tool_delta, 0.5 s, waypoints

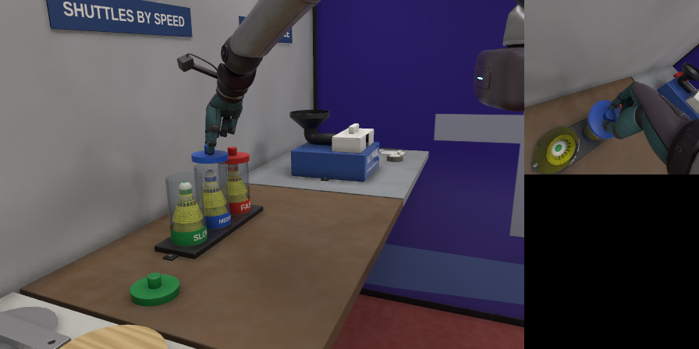R -125 177 941, -24 97 -5, -22 0 98, 10, tips 15 28 124, 15 62 125, 7 45 65, -11 42 57, -22 41 52. Base. Camera 1172, -1 25 97, 100 4 0

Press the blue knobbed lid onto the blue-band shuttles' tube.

R497498515500500500490t500508498i501494499m500499501r501500501l501500501 B500499500
